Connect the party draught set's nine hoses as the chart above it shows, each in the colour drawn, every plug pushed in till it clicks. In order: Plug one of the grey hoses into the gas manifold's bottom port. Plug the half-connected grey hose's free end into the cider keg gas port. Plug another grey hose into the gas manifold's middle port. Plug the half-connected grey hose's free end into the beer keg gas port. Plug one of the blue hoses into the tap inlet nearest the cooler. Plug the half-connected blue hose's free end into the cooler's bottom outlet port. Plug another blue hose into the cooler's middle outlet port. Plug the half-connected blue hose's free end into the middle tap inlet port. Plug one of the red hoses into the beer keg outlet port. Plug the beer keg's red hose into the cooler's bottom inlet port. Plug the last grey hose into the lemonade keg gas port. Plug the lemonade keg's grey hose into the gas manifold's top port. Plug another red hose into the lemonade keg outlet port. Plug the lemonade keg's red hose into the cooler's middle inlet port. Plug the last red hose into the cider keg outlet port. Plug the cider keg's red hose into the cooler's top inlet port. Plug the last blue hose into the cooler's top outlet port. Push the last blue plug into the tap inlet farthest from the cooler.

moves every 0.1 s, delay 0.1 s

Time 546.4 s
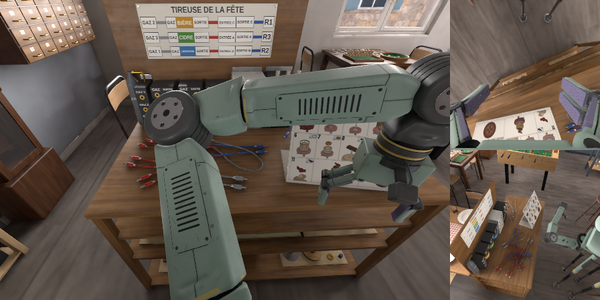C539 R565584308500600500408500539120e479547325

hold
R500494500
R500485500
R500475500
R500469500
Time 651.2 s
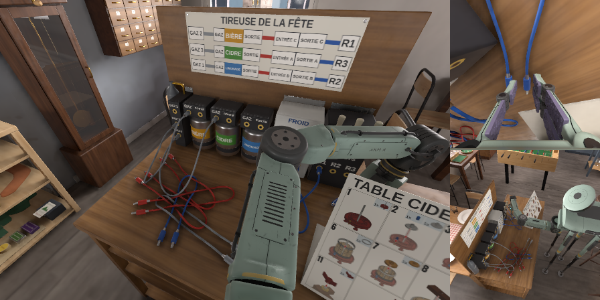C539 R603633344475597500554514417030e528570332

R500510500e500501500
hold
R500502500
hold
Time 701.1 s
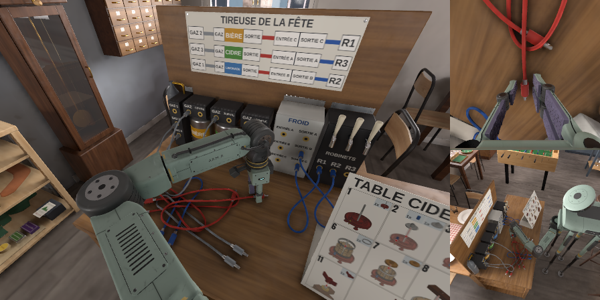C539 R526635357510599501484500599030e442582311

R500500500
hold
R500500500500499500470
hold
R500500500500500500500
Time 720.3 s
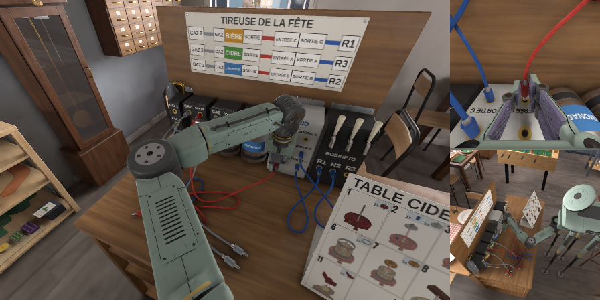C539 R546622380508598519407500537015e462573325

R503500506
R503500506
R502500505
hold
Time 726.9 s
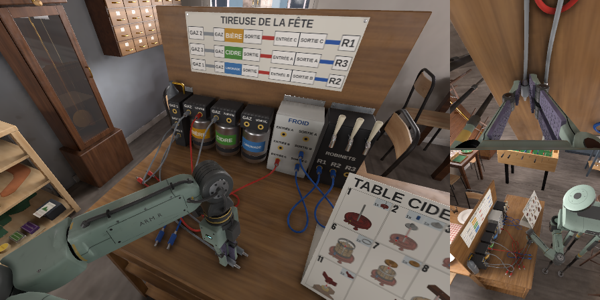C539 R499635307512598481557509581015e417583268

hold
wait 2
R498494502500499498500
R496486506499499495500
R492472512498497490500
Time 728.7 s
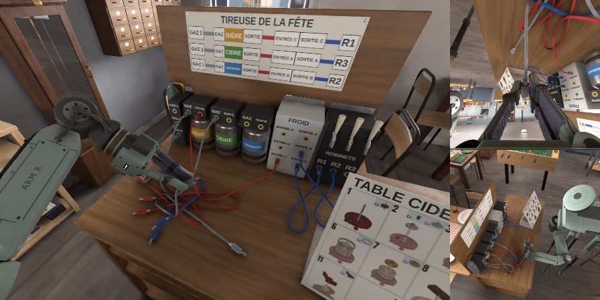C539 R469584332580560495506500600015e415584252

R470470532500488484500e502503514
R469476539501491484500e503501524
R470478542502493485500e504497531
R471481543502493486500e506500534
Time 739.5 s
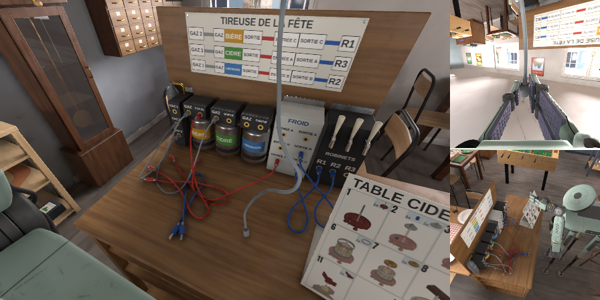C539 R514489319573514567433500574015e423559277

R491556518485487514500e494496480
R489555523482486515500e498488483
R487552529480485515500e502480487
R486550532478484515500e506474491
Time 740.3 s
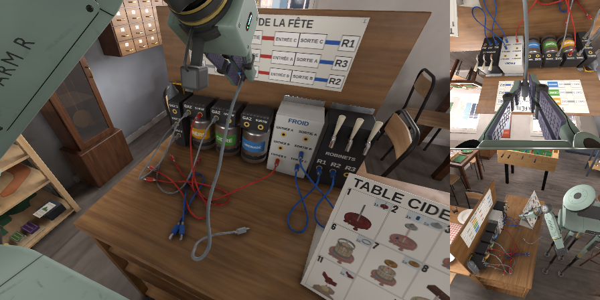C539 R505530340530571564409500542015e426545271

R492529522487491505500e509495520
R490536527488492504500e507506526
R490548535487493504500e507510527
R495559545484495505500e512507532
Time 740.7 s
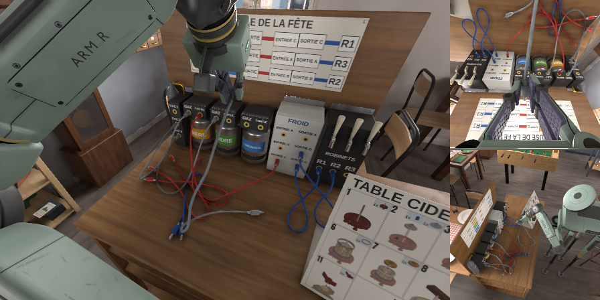C539 R501544350517584552405501531015e429546280

R503564550483498506500e518507541
R512563550485502505500e523510546
R518557546488505504500e525513545
R521551542490507504500e528513543
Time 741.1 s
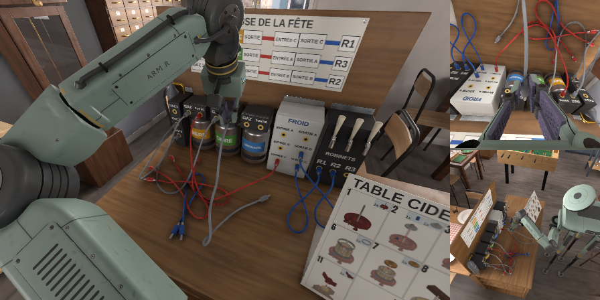C539 R503570370510595531404500530015e438550297

R522544539492507503500
R520536537495506502500
R517525533498504501500
R512514525
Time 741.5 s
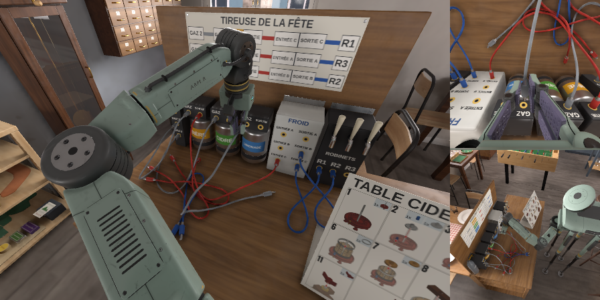C539 R511587386508598519407500538015e449556312

R508507517
R505503509
R502500503500500500500
hold
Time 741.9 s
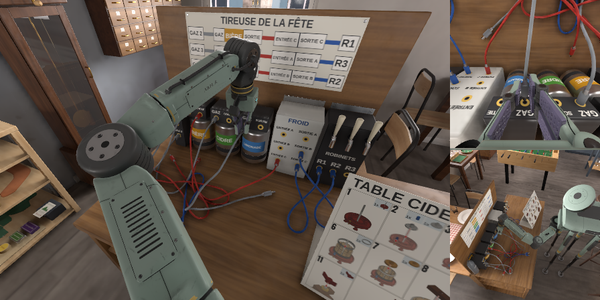C539 R514590392508598519408500538015e453557315

R500499500
hold
hold
R500500500
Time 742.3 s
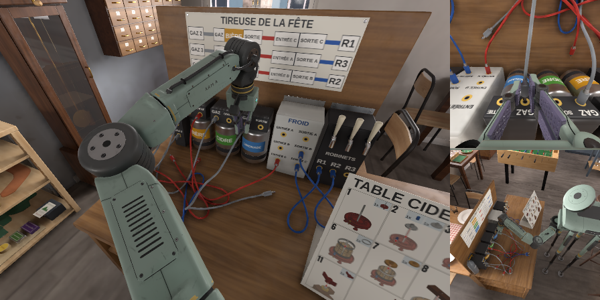C539 R514589392508598519408500538015e453557315

hold
hold
hold
R501500502500499500500
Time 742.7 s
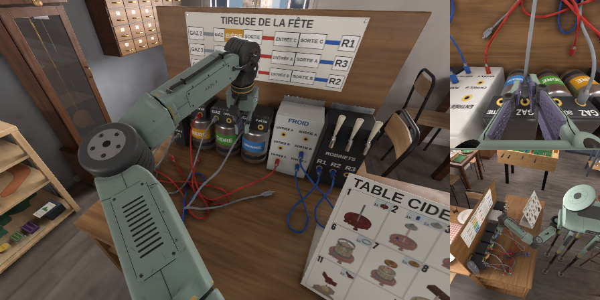C539 R514590392508598519408500538015e453557315

R502500504e503497501
R502500505500499500500e504495501
R502499505e504498502
R502499506e504499502
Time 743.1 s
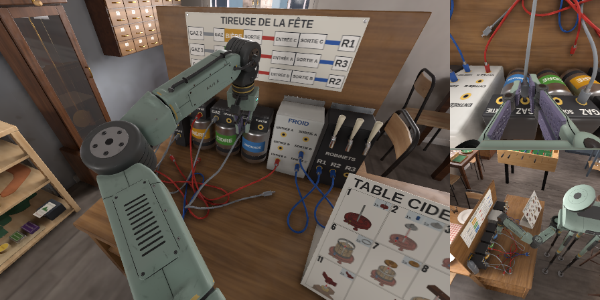C539 R515590393508598519407500537015e454556316

R503500506e505501504
R503501505501500500500e503501503
R502501504
hold
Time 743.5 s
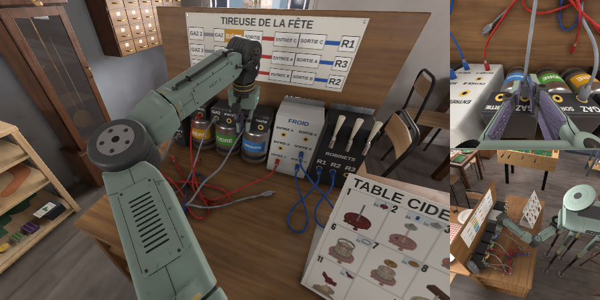C539 R516590395508598519407500537015e456556317

hold
R502500505
R504500509
R505500512
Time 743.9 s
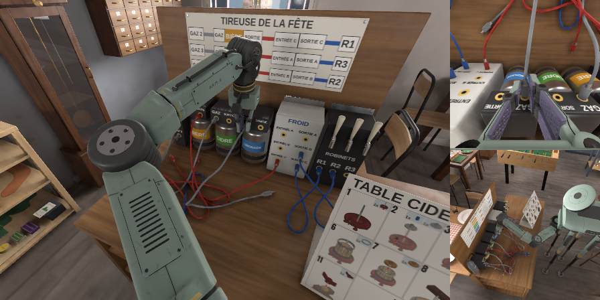C539 R516590396507598518407500537015e457556318

R506501514
R506501512
R504501509
R502501504
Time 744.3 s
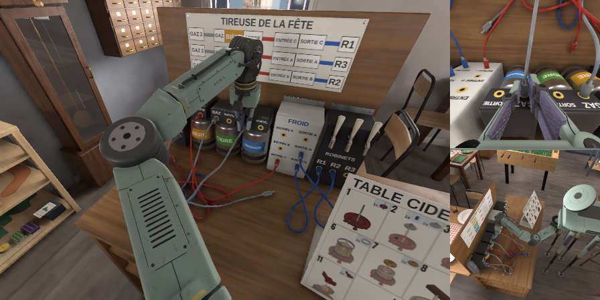C539 R516590398507598516407500537015e459556320

R500501499
R500501498
hold
hold
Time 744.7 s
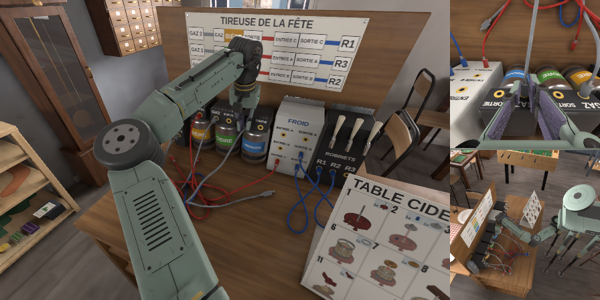C539 R516590397507598520407500537014e457557318

hold
hold
hold
hold
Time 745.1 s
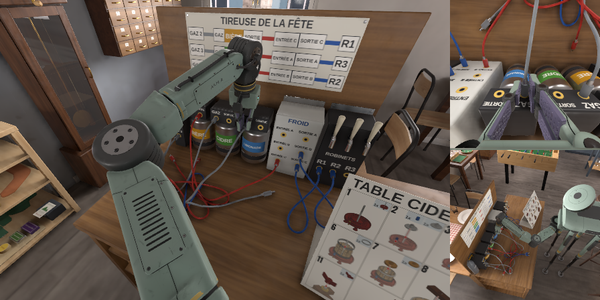C539 R516590397508598520407500537014e457557318

hold
hold
hold
hold
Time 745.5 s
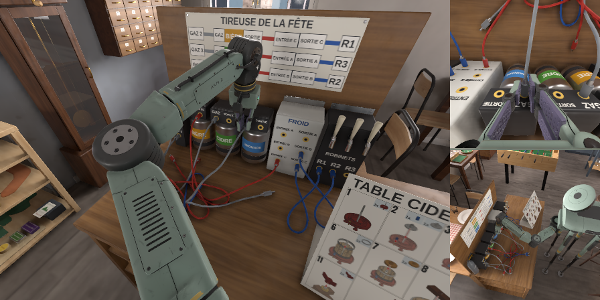C539 R516590397508598520407500537014e457557318

hold
hold
R500500499499500500515
hold
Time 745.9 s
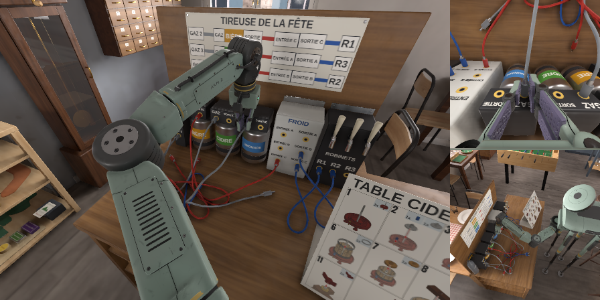C539 R516590397508598520407500537014e457557318

hold
hold
hold
hold
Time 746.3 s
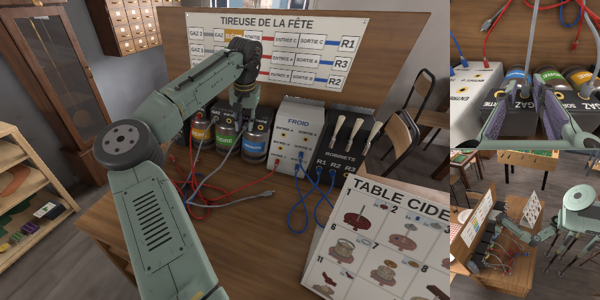C539 R516590397508598519407500537030e457557318

R496493490500501500500
R494485478500503500500e486490486
R499482464501512500500
R509486456501522499500
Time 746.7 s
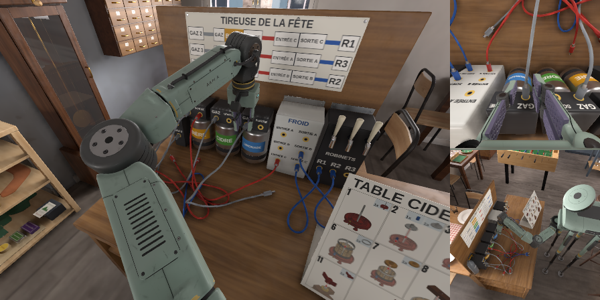C539 R515585388509598519410500543030e452554313

R520506456500531499500
R526526459500535499500e486523496
R528543464500535499500e489530500
R525549469500531499500e492533502
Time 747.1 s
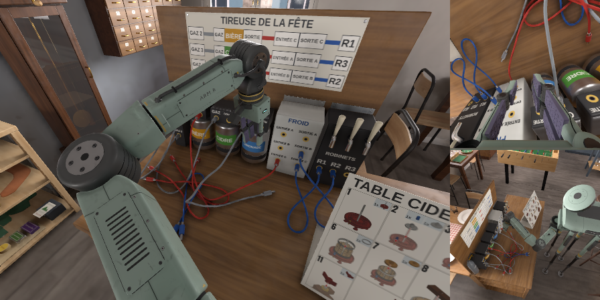C539 R524593372517597515438499578030e445562311

R522555473499528499500e495538504
R518556477499523499500e495538502
R515551482500518499500e497532501
R511544487500513499500
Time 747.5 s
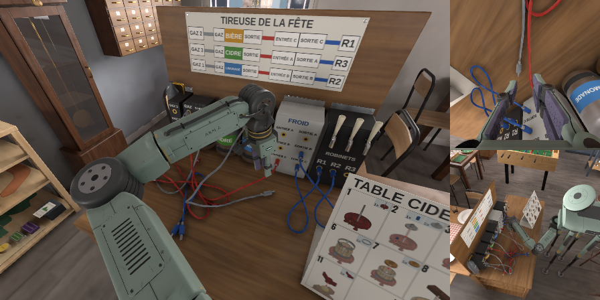C539 R532615362522597508468500595030e443577311

R506534492500507500500
R502522497500503500500
R500511499
hold
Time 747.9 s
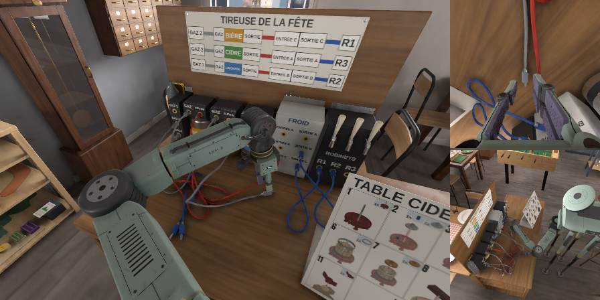C539 R533625360523597506475500597030e443583311

hold
hold
R500500500
hold
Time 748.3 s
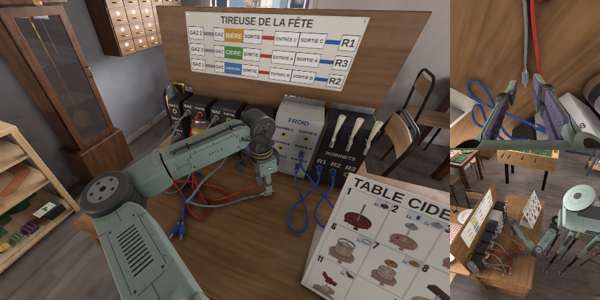C539 R533625360523597506475500597030e443583311

hold
R500508500499500501492
R500516501499500502500
R500522501e503506502
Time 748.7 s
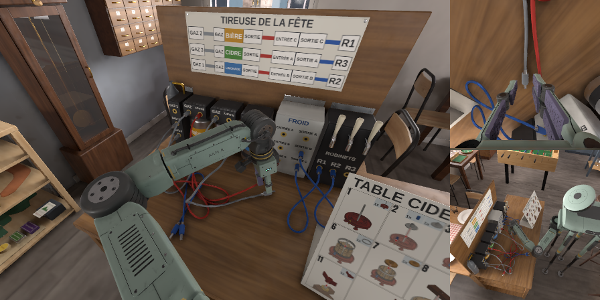C539 R533628360521598505475500597024e443584312

R500521500500501501500
R500516500
R500510500
R500505500
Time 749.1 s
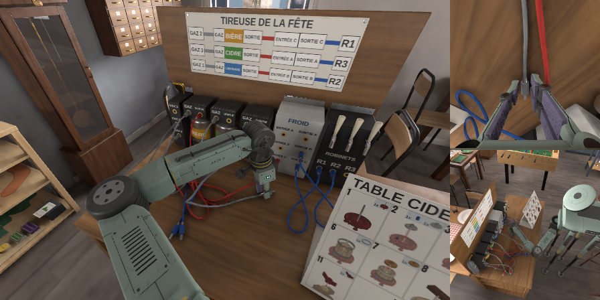C539 R534635360521598505475500597022e444587312

hold
hold
R500501500500500500478
hold
hold
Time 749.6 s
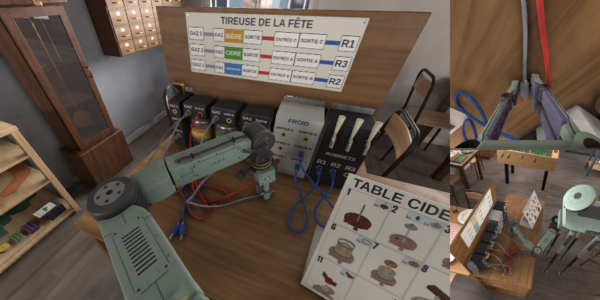C539 R534636360520598505475500597021e443587312

hold
hold
hold
hold
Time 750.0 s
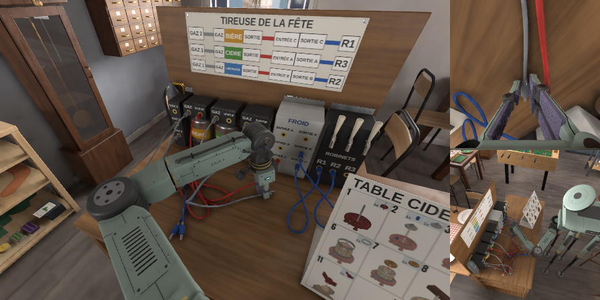C539 R533636360520598505475500597015e443587312

hold
hold
hold
hold
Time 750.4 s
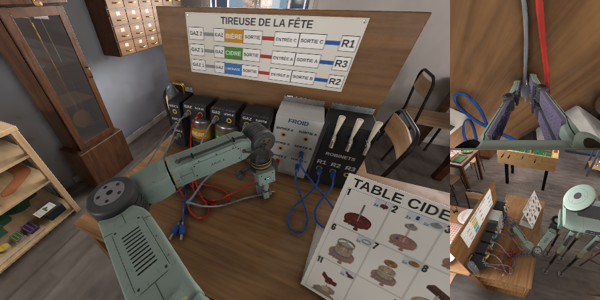C539 R533636360520598505475500597015e443587312

hold
hold
R500487498
R500471496
R499453496
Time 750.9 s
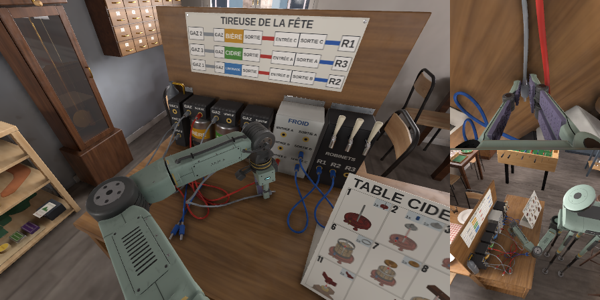C539 R534635360521598505475500597015e443587312

R497443496
R490436499499499499500e497466496
R483437504498498497500e496466493
R473442511499497497500e493475490
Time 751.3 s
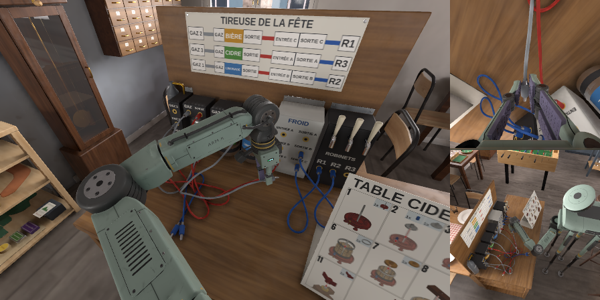C539 R531609358521598505475500597015e442573310

R465447517500496497500e492479488
R459454522503493499500
R455460525505489501500
R453469529508485503500e491481484
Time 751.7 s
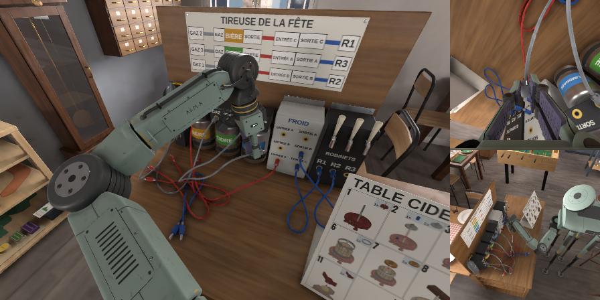C539 R516588366524597509467500594015e439565305

R450476532510482506500e491480483
R450483534511481509500e494481485
R449488535511479510500e496482487
R448494537510478511500e499485492
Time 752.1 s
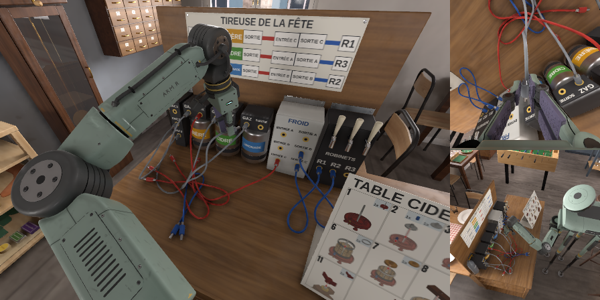C539 R496578379511596526445484582015e437557299

R449497536509479510500e502488497
R448501537507480510500e504491500
R447504537506481509500e506494504
R447507537504482507500e508498508
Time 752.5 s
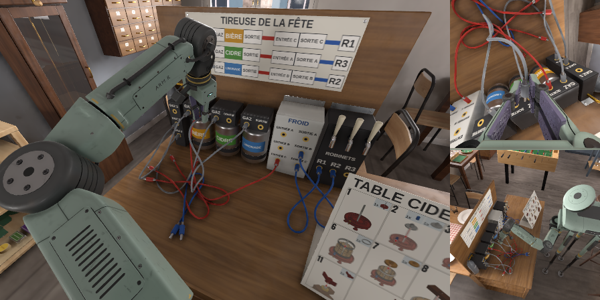C539 R475577394490593536427468561015e438553300

R448510536503484505500e510502513
R448514537502485504500e513505517
R451518537502486504500e515509519
R460524535502490503500e516512522
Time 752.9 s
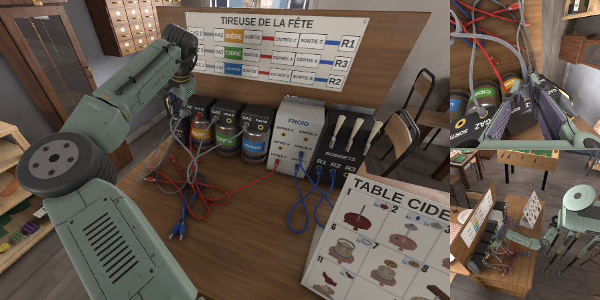C539 R454582409476591535418462542015e444555307

R473527531502494503500e514515519
R486524522e510512514
R494518515
R498511508
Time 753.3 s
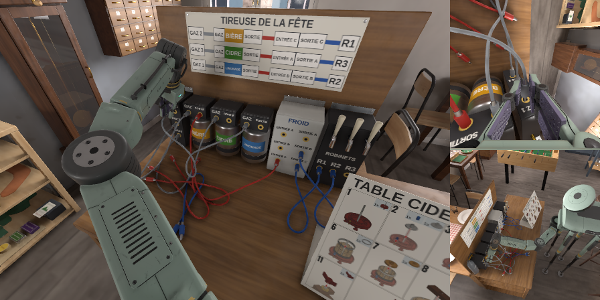C539 R443591420471589534416460535015e449559313

R499504503500500500500
hold
hold
hold
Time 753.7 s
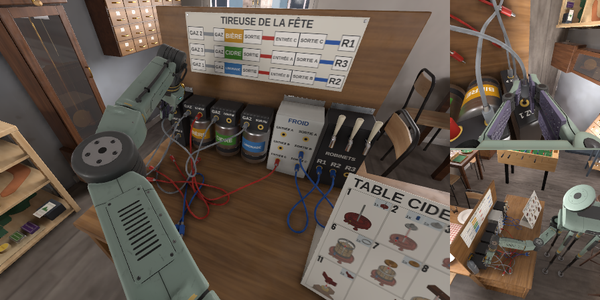C539 R443593421471589534416459535015e449560313

hold
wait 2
R502500502
R503500504500499500500
R503500505
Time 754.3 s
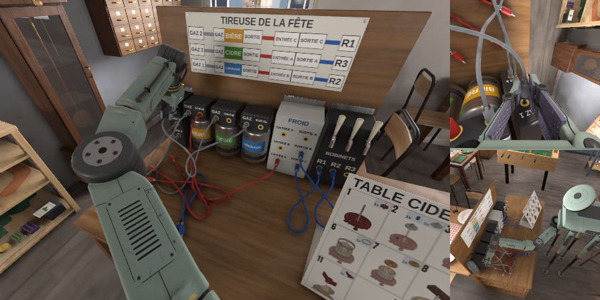C539 R443593422471589534415460535015e450560314

R502500505
R502500506
R503500507
hold
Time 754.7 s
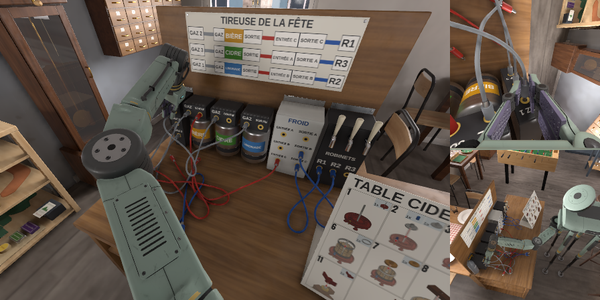C539 R444593424471590534415460534015e453560317

hold
hold
R503500506
R505500511
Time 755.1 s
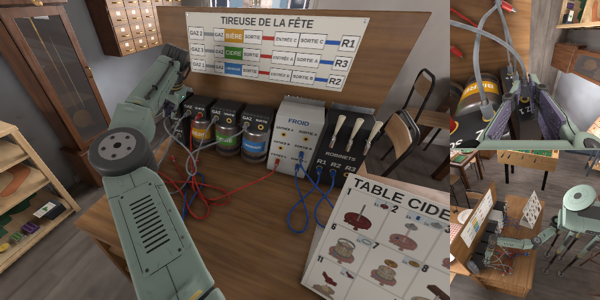C539 R444593424471590533415460534015e454560317

R506500513
R506500513
R506501513
R504501509
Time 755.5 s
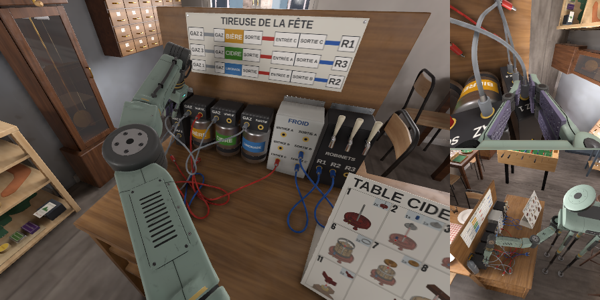C539 R445593427470590532415460534015e459560321

R502501504
R500501499
R500501498
hold
